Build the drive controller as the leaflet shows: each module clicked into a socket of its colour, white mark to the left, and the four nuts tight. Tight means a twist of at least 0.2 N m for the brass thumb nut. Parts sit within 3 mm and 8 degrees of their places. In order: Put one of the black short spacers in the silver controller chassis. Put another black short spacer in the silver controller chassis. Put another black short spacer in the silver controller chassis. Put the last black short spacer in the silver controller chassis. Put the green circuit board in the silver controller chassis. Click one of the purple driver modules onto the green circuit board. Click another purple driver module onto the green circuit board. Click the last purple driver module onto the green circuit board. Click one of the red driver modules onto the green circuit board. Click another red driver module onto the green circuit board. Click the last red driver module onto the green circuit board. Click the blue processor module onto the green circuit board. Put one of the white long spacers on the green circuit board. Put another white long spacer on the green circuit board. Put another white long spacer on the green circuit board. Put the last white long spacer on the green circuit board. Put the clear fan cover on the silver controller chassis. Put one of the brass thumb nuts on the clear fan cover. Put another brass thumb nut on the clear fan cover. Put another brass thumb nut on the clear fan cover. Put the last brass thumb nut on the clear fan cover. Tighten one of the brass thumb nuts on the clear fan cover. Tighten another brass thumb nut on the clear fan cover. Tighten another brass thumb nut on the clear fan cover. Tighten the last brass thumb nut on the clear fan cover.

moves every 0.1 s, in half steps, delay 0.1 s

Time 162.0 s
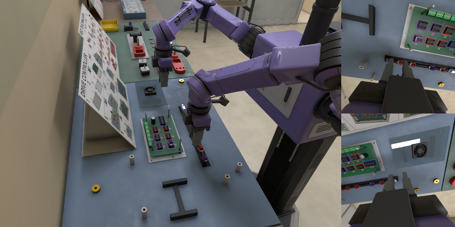C540 R498648469500600500479500598025e541591541 L528658395499600500478500598027e582558352

L548558477499502498500
L524548489
L510528497
hold
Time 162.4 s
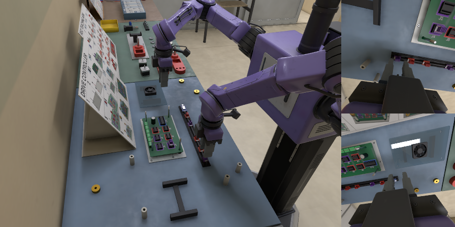C540 R498648469500600500479500598025e541592541 L536667392500600500479500598027e584558348

L502504499
hold
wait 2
L500514500
L499526498
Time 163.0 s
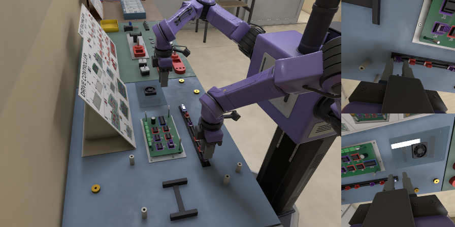C540 R498648469499600500479500598025e541592541 L536668392500600500479500598027e583558348

L501536498
L500534500
L500524500
hold
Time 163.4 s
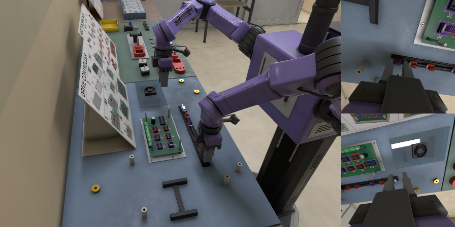C540 R498648469499600500479500598025e541592541 L536673391500600500479500598027e581560350

hold
hold
hold
L500500500500500500473
hold
